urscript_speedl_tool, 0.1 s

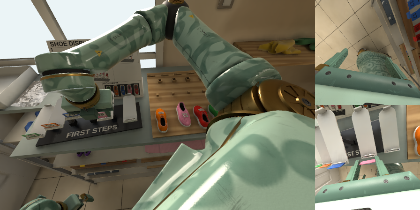R -195 323 238, -16 95 28, 97 11 21, 43. L -322 639 -22, 0 100 0, 65 0 76, 110. Base. Head -50 49. Camera 1299, 0 76 65, 100 0 0

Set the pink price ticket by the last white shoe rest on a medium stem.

speedl(in_tool([0.016, 0.009, 0.035, 0.08, -0.01, 0.07]), a=5) # right
rq_move(178) # right
speedl(in_tool([0.000, 0.000, 0.000, 0.00, 0.00, 0.00]), a=5) # left
rq_move(0) # left
set_base([0.000, 0.000, 0.00])
set_head([0.00, 0.00])
